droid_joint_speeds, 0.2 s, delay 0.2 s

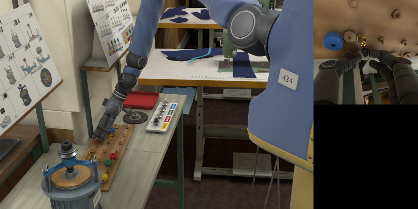R joints 28 115 -100 113 15 -6 32, 296 -855 38, 54 -14 -83, 56 80 23, 18, tips 0 -21 177, 15 19 178, -15 19 178. Torso joints 745. Base. Camera 1063 538 936, -55 -71 -44, -78 63 -4

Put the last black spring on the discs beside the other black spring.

[0.00, -0.01, 0.00, -0.01, 0.00, 0.00, 0.00, 0.94, 0.000, 0.027, -0.001, 0.000, -0.019, 0.000, 0.000, -0.027, -0.001, 0.000, 0.000, 0.000, 0.00]
